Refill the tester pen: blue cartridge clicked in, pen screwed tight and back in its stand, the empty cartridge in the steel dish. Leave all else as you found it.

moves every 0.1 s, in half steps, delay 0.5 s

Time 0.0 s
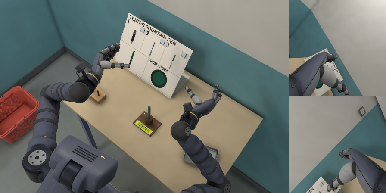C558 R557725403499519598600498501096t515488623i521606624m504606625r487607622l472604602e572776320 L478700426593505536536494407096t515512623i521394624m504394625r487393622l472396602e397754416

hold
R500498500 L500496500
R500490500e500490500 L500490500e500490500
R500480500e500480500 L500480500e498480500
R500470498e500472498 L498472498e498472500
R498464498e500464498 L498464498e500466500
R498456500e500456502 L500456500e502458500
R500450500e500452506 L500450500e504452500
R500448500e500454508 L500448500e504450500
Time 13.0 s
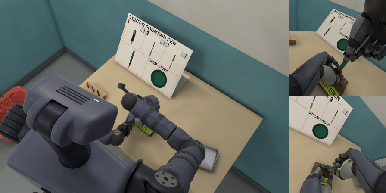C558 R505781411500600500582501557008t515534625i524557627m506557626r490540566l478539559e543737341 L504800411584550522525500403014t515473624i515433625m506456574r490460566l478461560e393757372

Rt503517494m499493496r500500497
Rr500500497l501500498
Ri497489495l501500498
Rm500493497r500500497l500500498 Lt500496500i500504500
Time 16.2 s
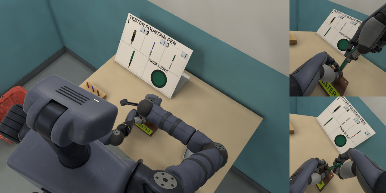C558 R505782411501600499508501600002t520538624i525558627m506551623r490543556l478542551e563726333 L503800411584550522525500403000t515461623i516443625m507455563r490459557l478459551e393757372

R500500498500436502500
R500500500500438502500
R500500500500436500500
R500500498500426500500e469544514
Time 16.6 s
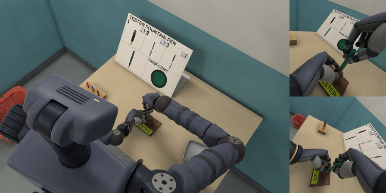C558 R505782411500600499451501587000t522539624i525558627m506549622r490543556l478542551e571715334 L503800411584550522525500403000t514462623i516443625m507455563r490458556l478458551e393757372

R498500498498416502500t495519491m501497498
R498502498498408502500t501521491i496485494m500493496
R498502498500402502500
R498500498500398500500
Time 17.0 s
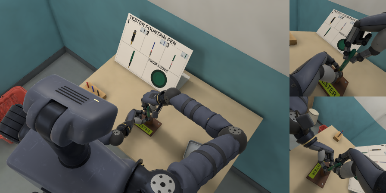C558 R505781412501600500413501549001t517539624i525558627m505552624r490543556l478542551e570707340 L503800411584550522525500403000t514461623i516443625m507455563r490458556l478458551e393757372

R498500498498398498500
R498500498498398498500
R498500498498398498500e400478560
R498500498498400498500 Lt508467482i508536479r500499500
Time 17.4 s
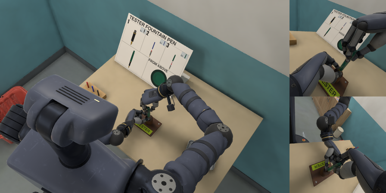C558 R505781412499600501401500484000t517539624i526557626m505552623r490543556l478542551e558713349 L503800411584550522525500403000t514461623i516443625m507455563r490458556l478458551e393757372

R498500498500400498500
R500500498500412498500
R500500498498430498500t499520492m500496498
R502500498498470498500t500510497i498493498m500498499
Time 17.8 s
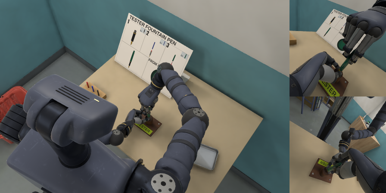C558 R505781412499600501433500426000t517539624i526557626m505551623r490543556l478542551e544712360 L503800411584550522525500403000t514461623i516443625m507455563r490458556l478458551e393757372

R502500498500516498500t500499500i499500500m500500499
R502500496500558498500t500498500i500501500m500501500e531502492
R502500496500588500500t500497500i500502500m500502500
R504500498500604500500t500497499i500503499m500504500
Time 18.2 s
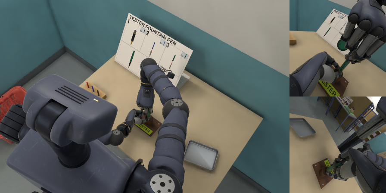C558 R505781412499600500494500400000t518539624i526557626m505551623r490543556l478542551e527708367 L503800411584550522525500403000t514461623i516443625m507455563r490457556l478458551e393757372

R504502498500608500500t499495499i499508499m500508500r500498502l501499502e597518452
R502500498500608500500t498494500i498505499m501508501r500499504l500499502 Lt509466482
R502498496500608500500t498494500i498502499r500498507l501498505
R502500496500608500500l500499503e595516423
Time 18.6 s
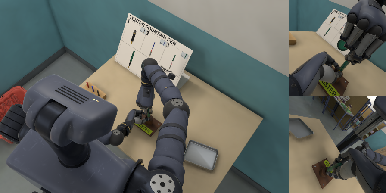C558 R505781412500600500473500404005t518536624i526559627m505553623r490543556l478542551e527708367 L503800411584550522525500403000t514461623i516443625m507455563r490457556l478458551e393757372

R502500498502608502500t499499500i500498500m501502501r500500504l501498505
R500498498502600502500t500502500i500499500r500500502e572496430
R500498498502588500500r500500502l501499503
R500500498502578500500
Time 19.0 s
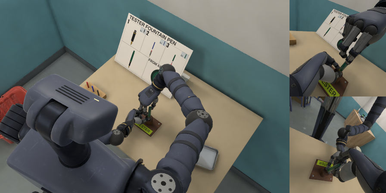C558 R505781412501600499412500453018t516530624i525565626m505561624r490542559l478541553e547712358 L504800411584550522525500403000t514461623i516443625m507455563r490457556l478458551e393757372

R500500498502572500500r500500502
R498498498500568500500r500499501e517502475
R498498498500568500500
R498500498500572500500
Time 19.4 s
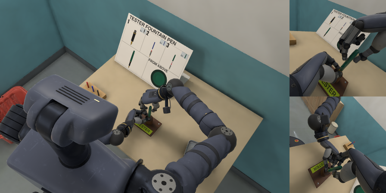C558 R505781411501600499406501535019t515529624i524563625m506563625r490541564l478539558e567713340 L504800411584550522525500403000t515461623i516443625m507455563r490457556l478458551e393757372

R500500500500578500500
R500500500502584500500
R500500500502594500500
R500500502500604498500
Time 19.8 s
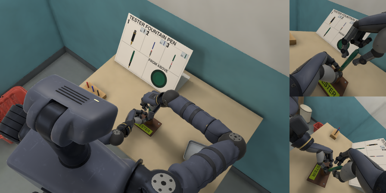C558 R505781411500600499437501578019t515530624i524563625m506563625r490540566l479539559e571713335 L504800411584550522525500403000t515461623i516443625m507455563r490457556l478458551e393758372

R500500502498608498500e424556532
R500500500498608498500
R500500500498608498500
R498502498498604498500t500503500i500496500m500499500e403534544
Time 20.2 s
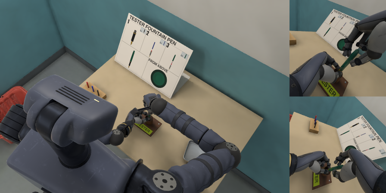C558 R505781411499600500495500600019t515530624i524563625m506564625r490540566l479539559e566725331 L504800411584550522525500403000t515461623i516443625m507455563r490457556l478458551e393758372

R498502498498586498500
R500500498498562498500t500503500i500495500
R500502496496532498500t500503501
R500500498498510498500t500503501
